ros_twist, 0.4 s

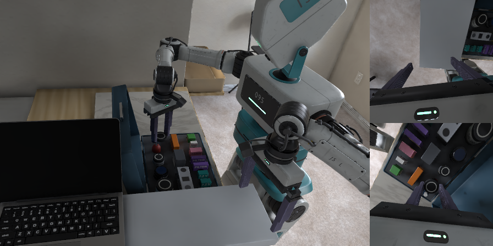R 420 -169 992, 0 0 -100, 96 29 -1, 49. L 350 320 1147, 0 0 -100, 0 -100 0, 128. Base. Camera 770 664 1749, -38 -70 -61, -91 40 10

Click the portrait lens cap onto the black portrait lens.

right_twist: {linear: {x: 0.065, y: 0.204, z: -0.018}, angular: {x: 0.00, y: 0.00, z: 0.00}}
right_gripper: {position: 0.039}
left_twist: {linear: {x: 0.000, y: 0.000, z: 0.000}, angular: {x: 0.00, y: 0.00, z: 0.00}}
left_gripper: {position: 0.128}
cmd_vel: {linear: {x: 0.000, y: 0.000}, angular: {z: 0.000}}
